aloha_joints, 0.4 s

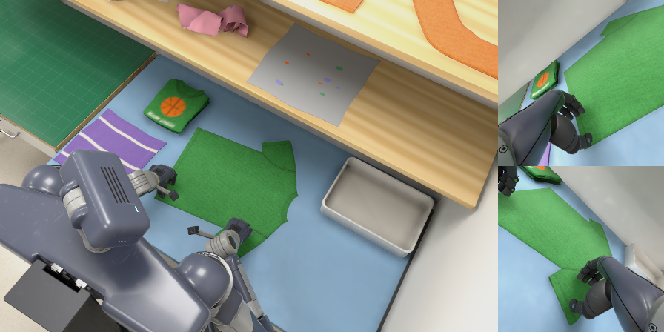R joints 87 39 -128 130 3 -77 49, 343 -137 845, 0 0 -100, 99 12 0, 41, tips 15 19 125, 21 75 125, 4 75 125, -12 75 122, -28 77 110. L joints -84 -16 56 123 -9 -85 38, 385 143 844, 0 0 -100, -99 -12 0, 41, tips 15 -19 124, 21 -74 125, 4 -75 125, -12 -75 122, -28 -77 109. Torso joints 579. Base. Camera -151 -395 2224, 47 21 -86, 50 -87 6
[-1.466, -0.280, 0.975, 2.153, -0.166, -1.480, 0.662, 0.42, 0.015, -0.019, 0.124, 0.021, -0.074, 0.125, 0.004, -0.075, 0.125, -0.012, -0.075, 0.122, -0.028, -0.077, 0.109, 1.517, 0.685, -2.242, 2.276, 0.045, -1.345, 0.857, 0.43, 0.015, 0.019, 0.125, 0.021, 0.075, 0.125, 0.004, 0.075, 0.125, -0.012, 0.075, 0.122, -0.028, 0.077, 0.110, 0.579, 0.000, 0.000, 0.000]

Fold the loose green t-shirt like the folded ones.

[-1.432, -0.341, 0.914, 2.102, -0.149, -1.385, 0.728, 0.42, 0.015, -0.019, 0.124, 0.021, -0.075, 0.125, 0.004, -0.075, 0.125, -0.012, -0.075, 0.122, -0.028, -0.077, 0.109, 1.539, 0.702, -2.288, 2.242, 0.026, -1.283, 0.884, 0.43, 0.015, 0.019, 0.125, 0.021, 0.074, 0.125, 0.004, 0.076, 0.125, -0.012, 0.075, 0.122, -0.028, 0.077, 0.110, 0.579, 0.000, 0.000, 0.000]
